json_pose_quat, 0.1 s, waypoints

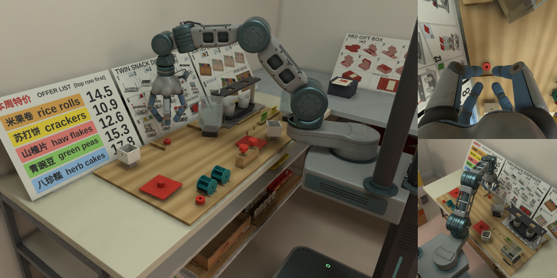R 641 256 117, -1 -1 -100, -65 76 0, 35, tips 0 -27 157, 27 0 157, 0 27 157, -27 0 157. Base. Camera -133 1082 607, 52 -72 -45, -81 -59 2
{"arm": {"position": [0.641, 0.256, 0.117], "rotation": [0.004, 0.347, -0.938, 0.001], "gripper": 0.035, "thumb": [0.000, -0.027, 0.157], "index": [0.027, 0.000, 0.157], "middle": [0.000, 0.027, 0.157], "ring": [-0.027, 0.000, 0.157]}, "base": [0.000, 0.000, 0.000]}

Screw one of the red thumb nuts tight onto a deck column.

{"arm": {"position": [0.642, 0.262, 0.058], "rotation": [0.000, 0.378, -0.926, 0.000], "gripper": 0.036, "index": [0.028, 0.000, 0.157], "middle": [0.000, 0.028, 0.157], "ring": [-0.027, 0.000, 0.158]}}
